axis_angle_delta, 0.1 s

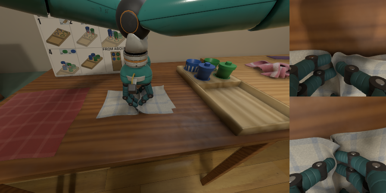R 462 27 23, 9 3 -100, 1 100 3, 0, tips 0 -12 144, 12 4 146, -12 3 147. L 546 25 21, -8 1 -100, -1 -100 -1, 1, tips 0 5 143, 12 -18 145, -12 -8 146. Base. Head 0 38. Camera 193 0 259, 79 0 -62, 0 -100 0

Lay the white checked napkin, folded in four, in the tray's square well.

right position: 0.0 0.0 2.1; rotation: -0.18 0.55 -0.81 0.1; thumb: 0.0 1.1 -0.4; index: 0.0 -0.8 -0.4; middle: 0.0 -1.2 -0.6
left position: 0.1 0.0 2.1; rotation: -0.85 -0.42 0.31 0.2; gripper: 0.0; thumb: 0.0 -0.7 -0.3; index: 0.0 0.5 -0.2; middle: 0.0 0.8 -0.3
base: 0.0 0.0 0.0
